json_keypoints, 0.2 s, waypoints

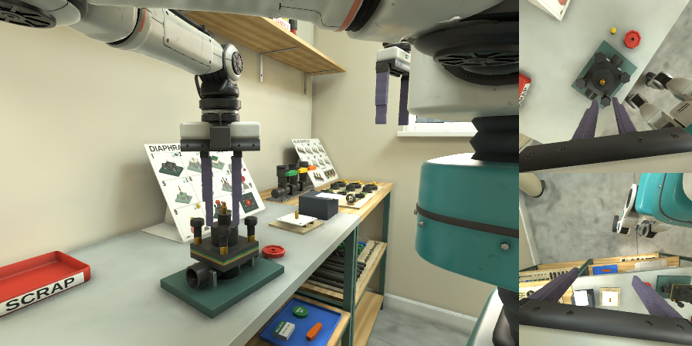R 322 -280 1150, 0 0 -100, 0 100 0, 128. L 411 197 967, 0 0 -100, -60 -80 0, 34. Base. Camera 11 480 1113, 73 -67 -13, -68 -73 0
{"right": {"points": [321.7, -280.1, 1269.6, 321.6, -353.9, 1149.5, 321.6, -205.9, 1149.7]}, "left": {"points": [411.3, 197.5, 1087.5, 395.1, 175.5, 967.6, 427.1, 218.6, 967.4]}, "base": [0.0, 0.0, 0.000]}

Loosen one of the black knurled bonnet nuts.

{"right": {"points": [321.7, -280.0, 1269.6, 321.6, -353.9, 1149.5, 321.6, -205.9, 1149.7]}, "left": {"points": [411.2, 197.5, 1077.5, 395.1, 175.4, 957.6, 427.1, 218.6, 957.4]}, "base": [0.1, 0.0, 0.000]}
